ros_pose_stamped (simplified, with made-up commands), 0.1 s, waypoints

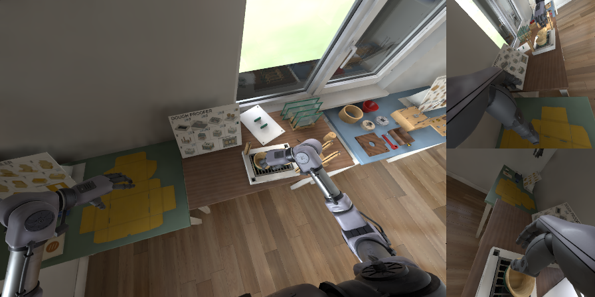R 394 -316 1090, -1 -1 -100, 39 92 -1, 34, tips 14 22 125, 23 72 126, 5 71 126, -11 40 65, -27 38 59. L 435 339 1214, 0 0 -100, -50 87 0, 96, tips 15 12 123, 26 -105 124, 5 -106 125, -16 -106 122, -40 -102 103. Base. Head -17 63. Camera 220 -19 1802, 43 -13 -89, -30 -95 0
right_pose: {position: {x: 0.3935, y: -0.3162, z: 1.0903}, orientation: {x: -0.201, y: -0.979, z: 0.003, w: 0.002}}
right_gripper: {position: 0.0344}
right_thumb: {thumb_x: 0.0144, thumb_y: 0.0218, thumb_z: 0.1245}
right_index: {index_x: 0.0227, index_y: 0.0716, index_z: 0.1263}
right_middle: {middle_x: 0.0050, middle_y: 0.0710, middle_z: 0.1260}
right_ring: {ring_x: -0.0113, ring_y: 0.0400, ring_z: 0.0651}
right_little: {little_x: -0.0271, little_y: 0.0378, little_z: 0.0587}
left_pose: {position: {x: 0.4352, y: 0.3391, z: 1.2140}, orientation: {x: -0.258, y: 0.966, z: -0.002, w: 0.000}}
left_gripper: {position: 0.0960}
left_thumb: {thumb_x: 0.0150, thumb_y: 0.0120, thumb_z: 0.1231}
left_index: {index_x: 0.0259, index_y: -0.1055, index_z: 0.1244}
left_middle: {middle_x: 0.0050, middle_y: -0.1062, middle_z: 0.1253}
left_ring: {ring_x: -0.0161, ring_y: -0.1063, ring_z: 0.1217}
left_little: {little_x: -0.0397, little_y: -0.1020, little_z: 0.1032}
base: {forward: 0.0000, left: 0.0000, turn_left: 0.000}
head: {pan: -0.301, tilt: 1.100}

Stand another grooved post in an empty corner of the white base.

right_pose: {position: {x: 0.3902, y: -0.3882, z: 1.0897}, orientation: {x: -0.421, y: -0.907, z: 0.000, w: -0.001}}
right_gripper: {position: 0.0421}
right_thumb: {thumb_x: 0.0146, thumb_y: 0.0183, thumb_z: 0.1244}
right_index: {index_x: 0.0229, index_y: 0.0744, index_z: 0.1251}
right_middle: {middle_x: 0.0050, middle_y: 0.0753, middle_z: 0.1255}
right_ring: {ring_x: -0.0115, ring_y: 0.0401, ring_z: 0.0654}
right_little: {little_x: -0.0272, little_y: 0.0380, little_z: 0.0598}
left_pose: {position: {x: 0.4352, y: 0.3396, z: 1.2140}, orientation: {x: -0.259, y: 0.966, z: 0.001, w: 0.001}}
left_thumb: {thumb_x: 0.0150, thumb_y: 0.0119, thumb_z: 0.1231}
left_index: {index_x: 0.0259, index_y: -0.1054, index_z: 0.1244}
base: {forward: -0.0003, left: -0.0004, turn_left: 0.000}
head: {pan: -0.298, tilt: 1.100}
